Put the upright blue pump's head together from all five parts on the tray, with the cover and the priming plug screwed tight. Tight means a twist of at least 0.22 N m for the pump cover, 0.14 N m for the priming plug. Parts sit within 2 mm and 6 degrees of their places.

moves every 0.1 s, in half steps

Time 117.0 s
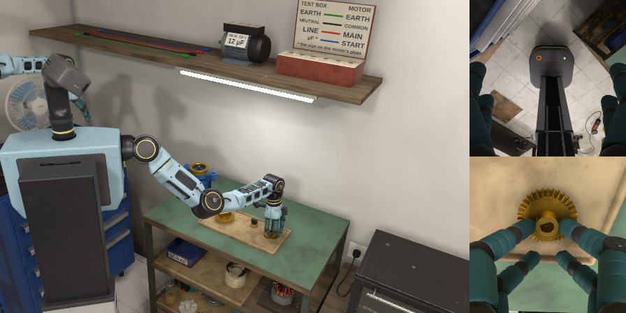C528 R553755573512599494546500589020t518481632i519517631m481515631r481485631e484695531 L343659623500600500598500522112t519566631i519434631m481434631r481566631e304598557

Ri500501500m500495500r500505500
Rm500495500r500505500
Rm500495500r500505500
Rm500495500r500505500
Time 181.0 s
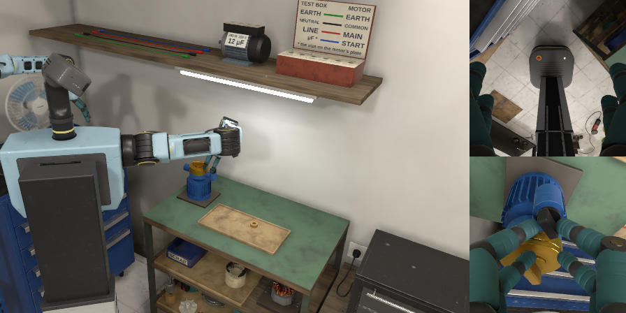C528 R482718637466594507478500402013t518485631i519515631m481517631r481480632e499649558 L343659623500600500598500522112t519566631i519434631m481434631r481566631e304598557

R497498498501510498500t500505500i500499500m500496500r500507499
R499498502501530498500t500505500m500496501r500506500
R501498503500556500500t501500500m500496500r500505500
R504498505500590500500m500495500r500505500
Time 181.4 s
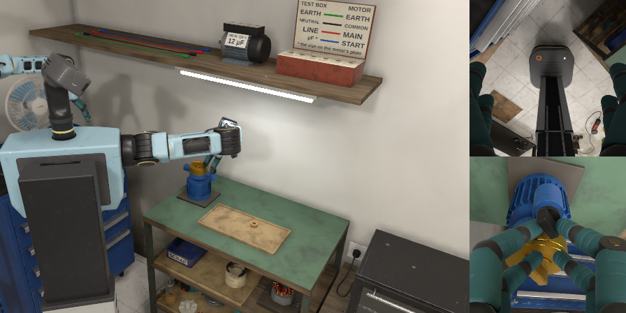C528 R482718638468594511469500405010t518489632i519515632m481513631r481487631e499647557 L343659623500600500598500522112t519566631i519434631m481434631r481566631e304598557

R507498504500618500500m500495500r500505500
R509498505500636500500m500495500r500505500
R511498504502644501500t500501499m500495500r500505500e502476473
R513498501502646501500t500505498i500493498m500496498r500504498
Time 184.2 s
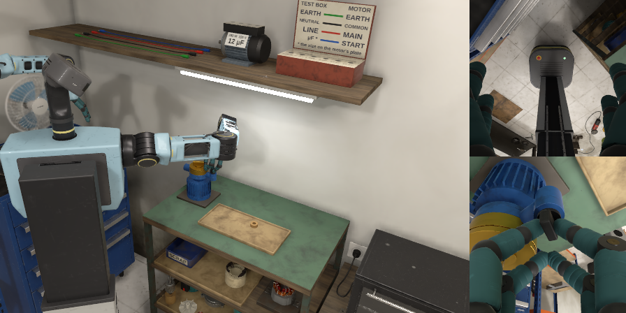C528 R483719636468594489530500405006t519490630i519512631m481505630r481495630e496656565 L343659623500600500598500522112t519566631i519434631m481434631r481566631e304598557

hold
R495496497500514500500
hold
hold
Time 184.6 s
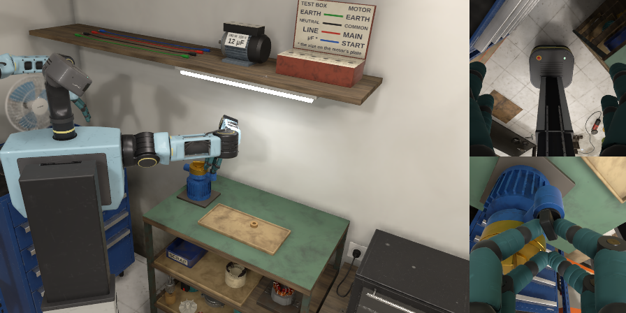C528 R483719636466594494515499401006t519490630i519512631m481505630r481495630e497653563 L343659623500600500598500522112t519566631i519434631m481434631r481566631e304598557

hold
hold
R498496496500500500500
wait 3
R498498496500500500500
hold
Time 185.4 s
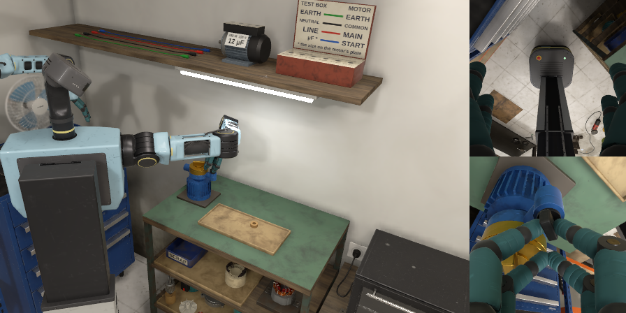C528 R483719636465594495514499401006t519490630i519512631m481505630r481495630e497653563 L343659623500600500598500522112t519566631i519434631m481434631r481566631e304598557

hold
Rm500482489r500518489
Rt500509496i500483492m500488493r500512493
R496496495501496498500t500503499i500495498m500498498r500502498
Rt500499500i500501500m500504500r500496500
R496496495501496498500t500497500i500504500m500506500r500494500
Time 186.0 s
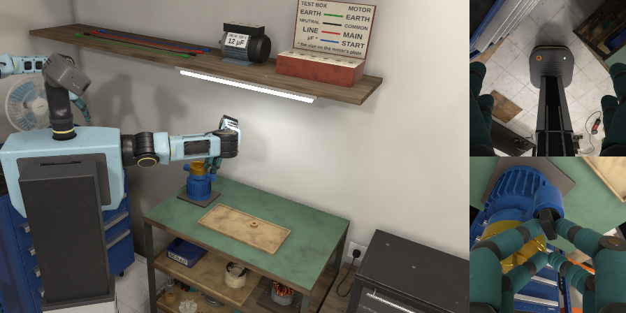C528 R482718636466594495514500401009t519489631i519514631m481508630r481492630e497653563 L343659623500600500598500522112t519566631i519434631m481434631r481566631e304598557

Rt500495500i500505500m500508501r500492501
Rt500486500i500514500m500516501r500484501
Rt500489500i500509500r500486501
Ri500505499
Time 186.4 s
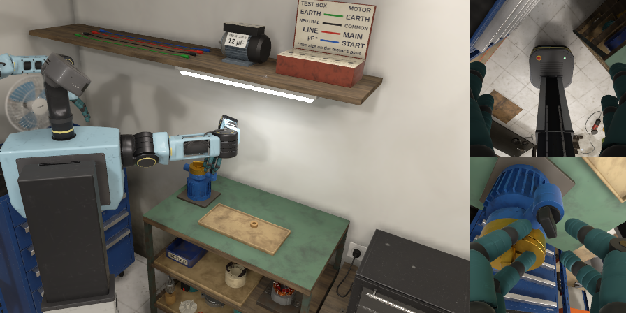C528 R482718636466594494515500401031t519477631i519524631m481522631r481478631e497653563 L342659623500600500598500522112t519566631i519434631m481434631r481566631e304598557

Rt500499500i500500499
hold
R497496498
R497488498
R497478498500494500500m500499500
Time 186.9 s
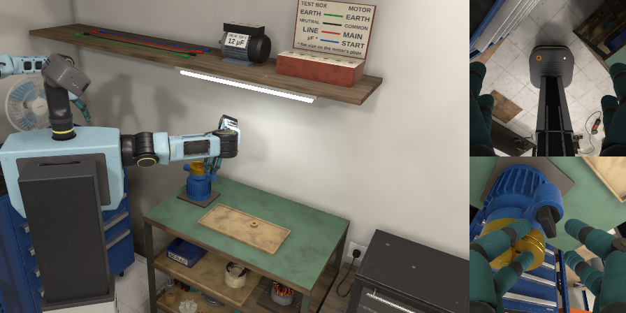C528 R482718636466594494515500401031t519476631i519524630m481525631r481477631e497653563 L343659623500600500598500522112t519566631i519434631m481434631r481566631e304598557

R499472495502472501500
R501472491500442500500
R503482488500406500500r500501500
R504490486500378500500r500501500
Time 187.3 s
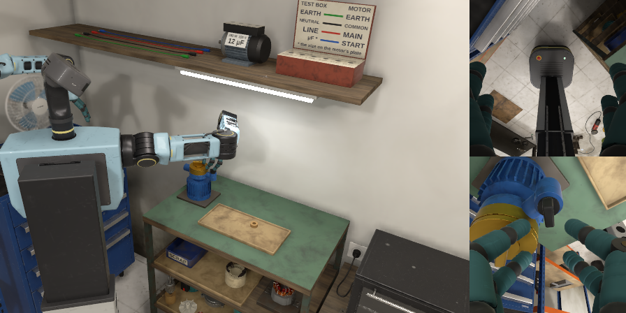C528 R483714635469594486541500409031t519477631i519524630m481524631r481476631e496656566 L343659623500600500598500522112t519566631i519434631m481434631r481566631e304598557

R507496485500360500500
R508498486498352499500
R511496490498350499500
R512496491498350499500
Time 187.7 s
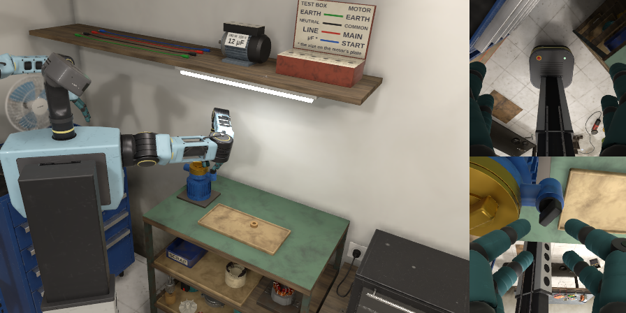C528 R485714633488594469594500466031t519477631i519524630m481524631r481476631e492662573 L343659624500600500598500522112t519566631i519434631m481434631r481566631e304598557

R513496494498350499500
R513498498498350499500
R512498503498350499500
R511498504498350499500
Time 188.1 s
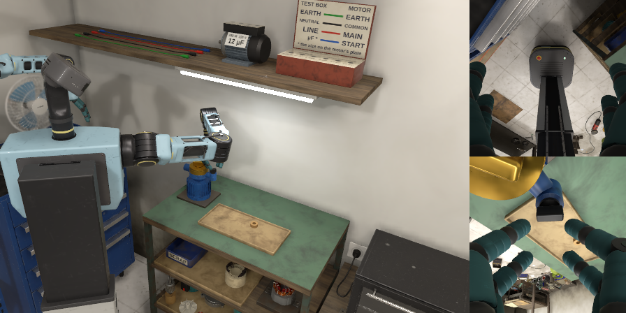C528 R488714633516594470588500548031t519477631i519524630m481524631r481476631e491662573 L343659623500600500598500522112t519566631i519434631m481434631r481566631e304598557

R510498506497350501500
R508498507499350502500
R505498510499350502500
R501498510500350500500
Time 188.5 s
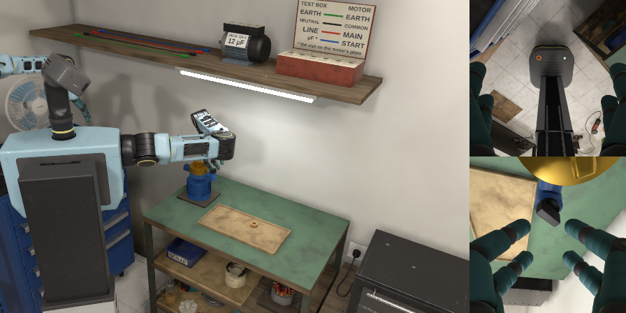C528 R490714635532594489532500595031t519477631i519524630m481524631r481476631e496656567 L343659623500600500598500522112t519566631i519434631m481434631r481566631e304598557

R497498512500350500500
R493498512500350500500
R491498511499350502500e514436438
R488496509499352502500e509444442
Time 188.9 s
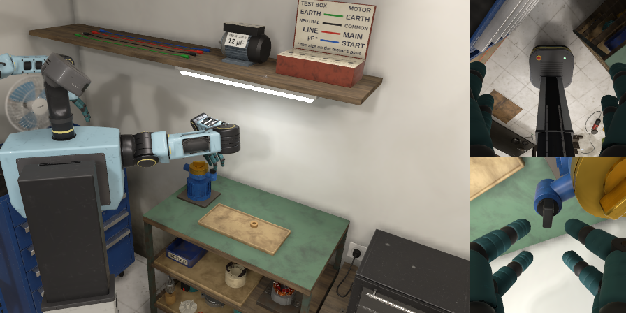C528 R489714638528594520441501581031t519477631i519524630m481524631r481476631e499645557 L343659623500600500598500522112t519566631i519434631m481434631r481566631e304598557

R487496506501352503500e506456448
R486496503501352503500
R487496502502352501500
R486496501503350502500
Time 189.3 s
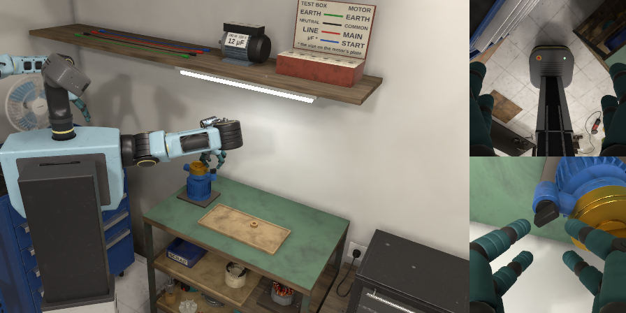C528 R486714640504594533401501510031t519477631i519524630m481524631r481476631e500639550 L343659623500600500598500522112t519566631i519434631m481434631r481566631e304598557

R487496499503350502500
R487496495503350502500
R486498492502350501500
R486506489501354503500
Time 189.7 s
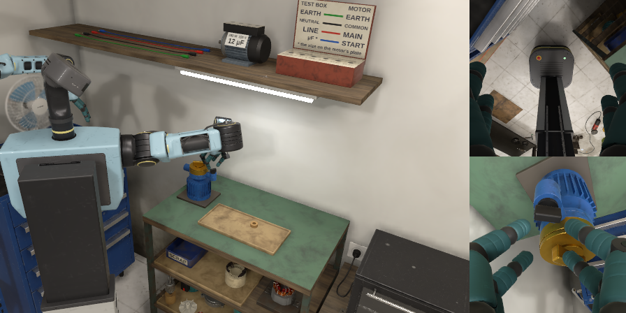C528 R484714639478594525426500433031t519477631i519524630m481524631r481476631e500642551 L343659623500600500598500522112t519566631i519434631m481434631r481566631e304598557

R488518488501372503500
R490530489501398503500
R493524491502434501500
R495514492
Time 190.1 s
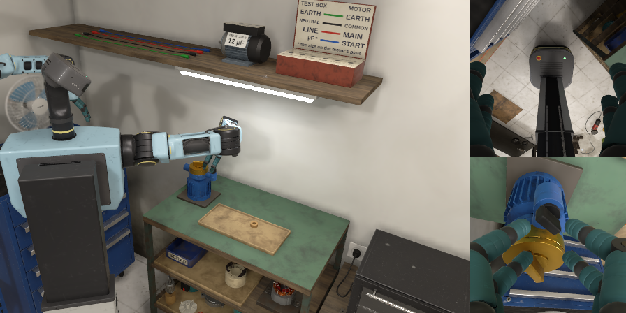C528 R482718638466594507479499402031t519477631i519524630m481524631r481476631e499649559 L343659624500600500598500522112t519566631i519434631m481434631r481566631e304598557

hold
hold
Ri500500501
Rm500499500
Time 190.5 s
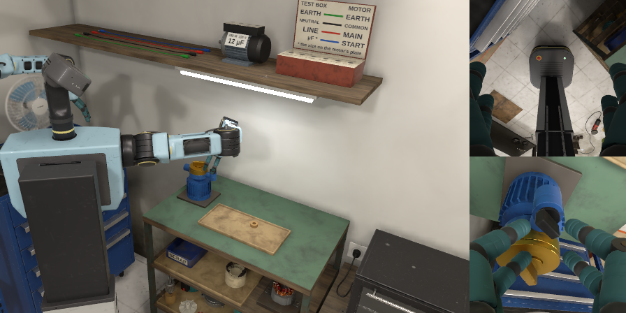C528 R483718637466594506484500401031t519477631i519524631m481524631r481475631e499649559 L343659623500600500598500522112t519566631i519434631m481434631r481566631e304598557

R497498498500502500500t500504500i500496500m500496500r500505500
R497498498500504500500i500495500
Rt500504500i500495500m500496500r500505500
R495500497500506500500t500504500i500495500m500496500r500506499
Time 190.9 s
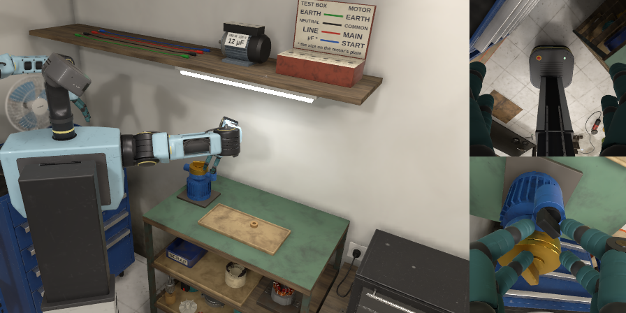C528 R483718637466594506482500402022t519481631i519519631m481519631r481477632e499649559 L343659623500600500598500522112t519566631i519434631m481434631r481566631e304598557

R496500495500506500500t500504500i500495500m500496500r500506499
R498500496500506500500t500504500i500495500m500496500r500506499
R497498498501506498500t500504500i500495500m500496500
R497498498501506498500t500504500i500501500m500496500r500506500
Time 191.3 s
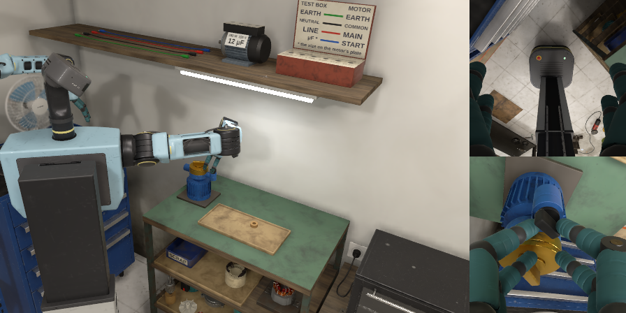C528 R482718637466594507479500402014t519485631i519516631m481515631r481481631e499649558 L343659623500600500598500522112t519566631i519434631m481434631r481566631e304598557

R498498499500522500500t500502500m500496500r500505500
R501498503500544500500t500499500m500496500r500505500
R502498504500578500500m500496500r500505500
R506498506500608500500m500496500r500505500
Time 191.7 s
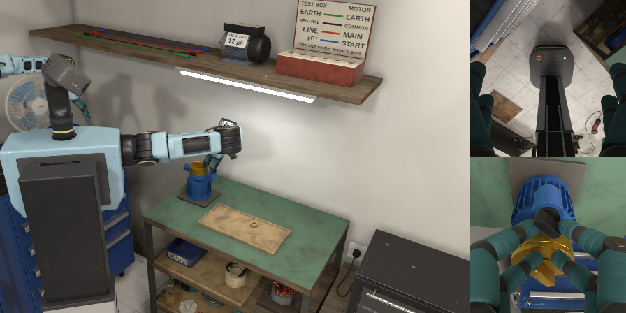C528 R483718638469594514459500409016t519485631i519517631m481511631r481487631e499646556 L343659624500600500598500522112t519566631i519434631m481434631r481566631e304598557

R509498505500630500500m500496500r500505500
R510498506500642500500m500496500r500505500
R511498502500646500500m500496500r500505500
R512498500502648501500r500505500e500488493
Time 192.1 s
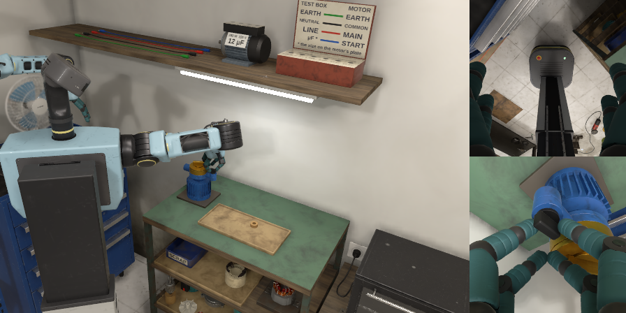C528 R485719640491594532404500471017t518484631i519517631m481506631r481492631e500640551 L342659623500600500598500522112t519566631i519434631m481434631r481566631e304598557

R512498496503648499500t500506498i500491497m500493496r500508496
R512496496503648499500t500512495i500482493m500485491r500515491
R511496493501648498500t500515493i500478489m500479487r500520487
R511496490502650497500i500483491
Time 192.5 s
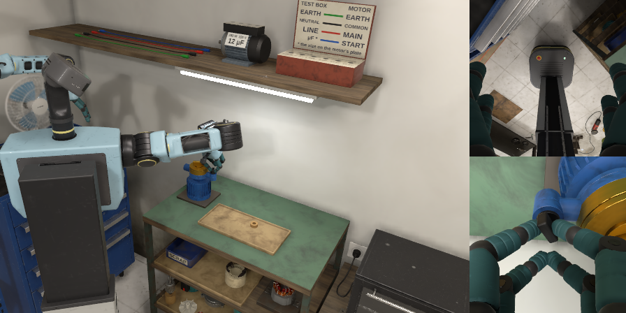C528 R488719639517594528414500551007t518488630i519511629m481505630r481494630e499642553 L343659623500600500598500522112t519566631i519434631m481434631r481566631e304598557

R507494488502650497500i500483492m500480489
R507494485502650497500t500512495
R503494483499650497500
R500494481499650497500
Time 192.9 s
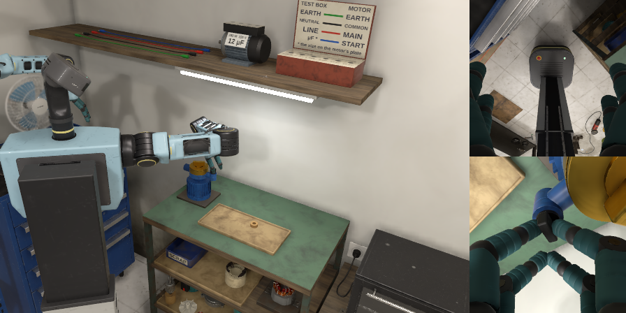C528 R490719637532594510470500596007t518488630i519511629m481505630r481494630e498651561 L343659623500600500598500522112t519566631i519434631m481434631r481566631e304598557

R497496482499650497500
R494496483499648497500
R490496482498648499500
R486496485498648499500e471534544
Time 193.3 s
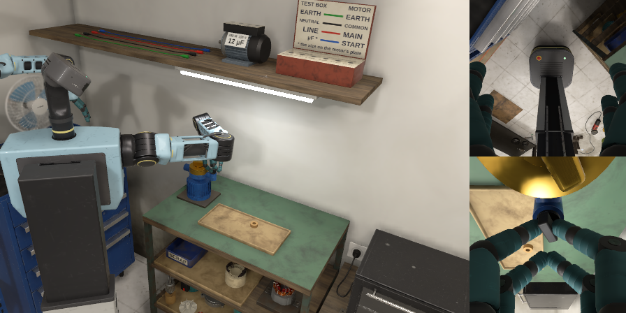C528 R489719634527594480560500580006t519489630i519511629m481505630r481494630e494660570 L343659624500600500598500522112t519566631i519434631m481434631r481566631e304598557

R485496486498648499500
R483496490499648497500
R482496491499648497500
R481496493500648500500i500482491r500520489
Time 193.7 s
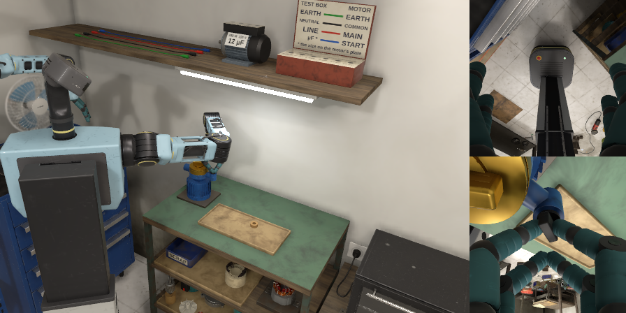C528 R487719633507594466598500519006t519489629i519511630m481505630r481494630e491663575 L343659624500600500598500522112t519566631i519434631m481434631r481566631e304598557

R480496498500646500500
R481496500500646500500
R484496504500648500500
R485496505500648500500
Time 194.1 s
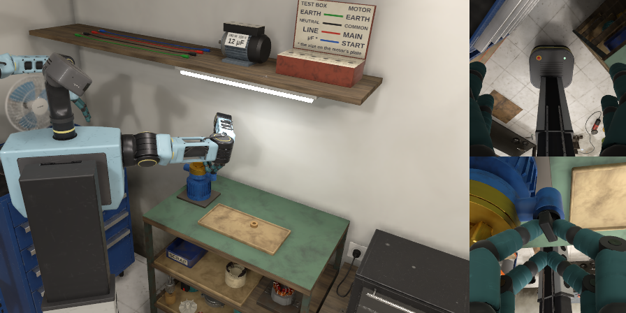C528 R484719634477594475574500432006t519489629i519511629m481505630r481494630e492663572 L343659623500600500598500522112t519566631i519434631m481434631r481566631e304598557

R487496506500636500500
R490496505500614500500
R491496504500580500500
R493494500502546501500
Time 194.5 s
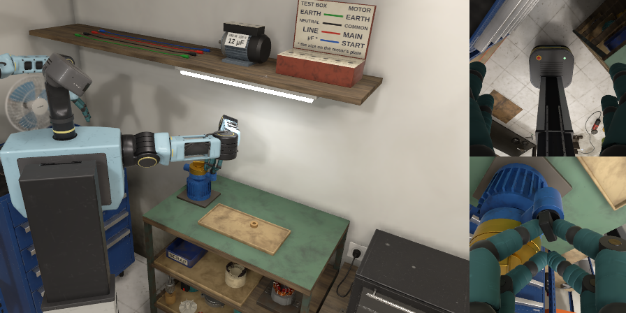C528 R483719636467594492522499402006t519489629i519511629m481505630r481494630e497656565 L343659623500600500598500522112t519566631i519434631m481434631r481566631e304598557

hold
hold
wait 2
R496496495500500500500
hold
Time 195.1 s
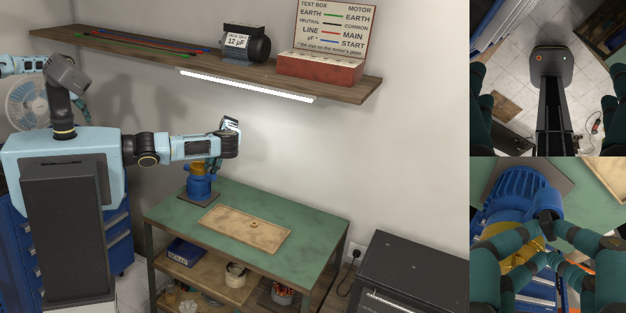C528 R483719636466594494516500401006t519489629i519511629m481505630r481494630e497654563 L343659623500600500598500522112t519566631i519434631m481434631r481566631e304598557

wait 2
Rt500508497i500485493m500484492r500516492
Rt500503499i500494498m500494497r500506497
R493494496501498498500t500499500i500501500m500501500r500499500
Rt500497500i500503500m500504500r500496500
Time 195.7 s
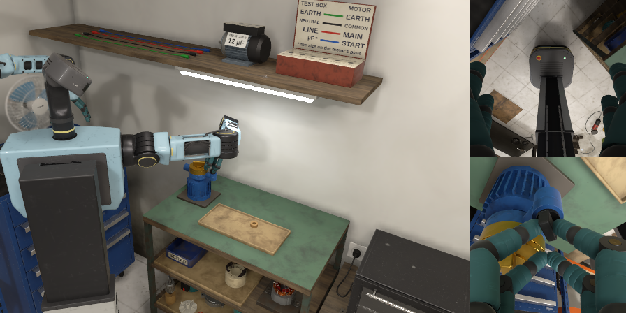C528 R483719636466594494516499401008t519488630i519512630m481506630r481493631e497654563 L343659623500600500598500522112t519566631i519434631m481434631r481566631e304598557

Rt500496500i500505500m500506500r500495500
Rt500488500i500513500m500516500r500485500
Rt500491501i500512501m500515501
Ri500506501
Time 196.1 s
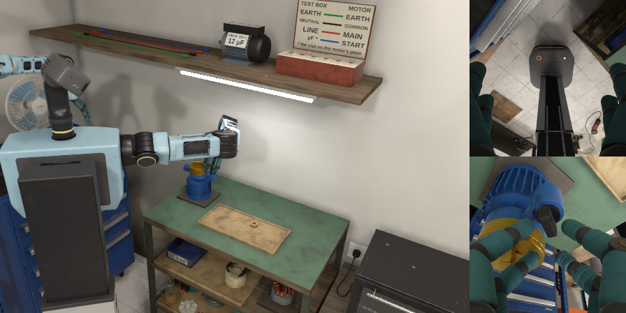C528 R482718636466594494517500401028t519478630i519523630m481518631r481481631e497654563 L342659623500600500598500522112t519566631i519434631m481434631r481566631e304598557

Rt500498501r500495500
hold
Rr500497501
R497490498m500501500r500497501
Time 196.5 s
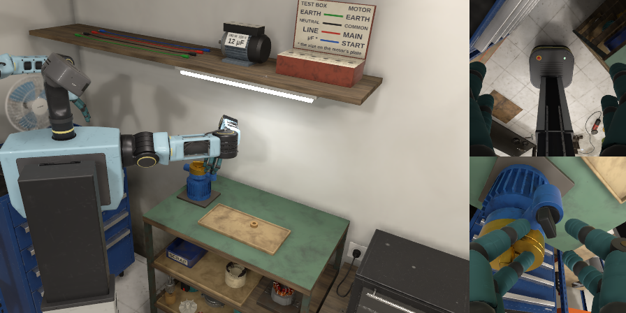C528 R482718636466594494517500401031t519476631i519524631m481523631r481478631e497654563 L343659623500600500598500522112t519566631i519434631m481434631r481566631e304598557

R497480498500496500500r500496501
R498474496500476500500
R500472493500448500500r500499500
R503480488502412501500r500501500
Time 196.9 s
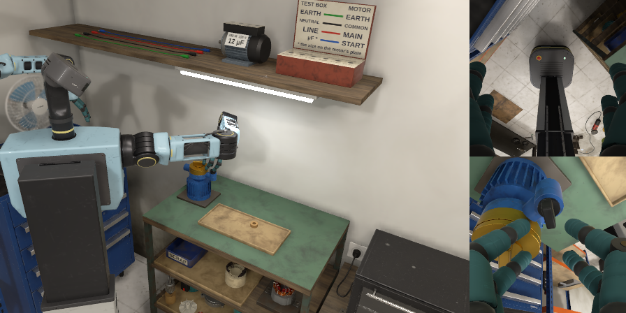C528 R482715636467594490528500404031t519476631i519524631m481524631r481475631e497655564 L343659623500600500598500522112t519566631i519434631m481434631r481566631e304598557

R504488486500382500500
R507494485500362500500
R507496488500354500500
R509498489500350500500
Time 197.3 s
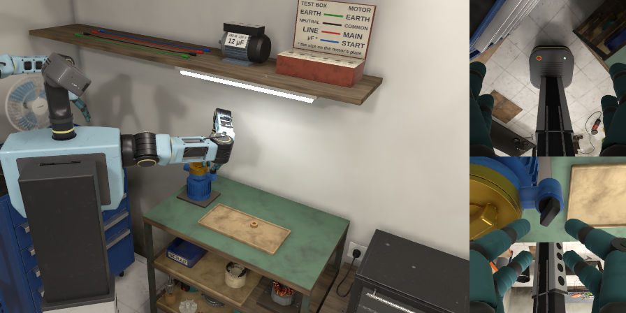C528 R484714633484594470589501454031t519476631i519524631m481524631r481476631e492662572 L343659624500600500598500522112t519566631i519434631m481434631r481566631e304598557

R511498490498350499500
R513496494498348499500
R513496498498348499500
R513498501500350500500
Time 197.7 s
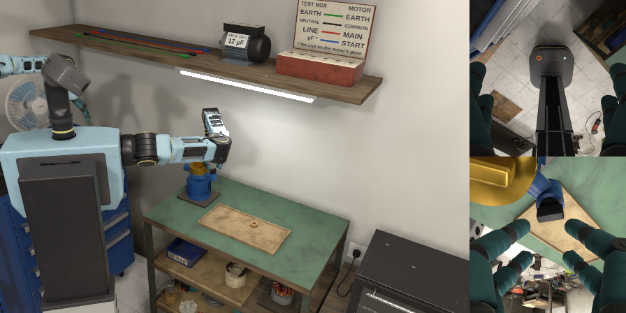C528 R487714633512594468593500536031t519476631i519524631m481524631r481476631e491664574 L343659623500600500598500522112t519566631i519434631m481434631r481566631e304598557

R511498504500350500500
R510498506500350500500
R508498510498350499500
R505500510498350499500
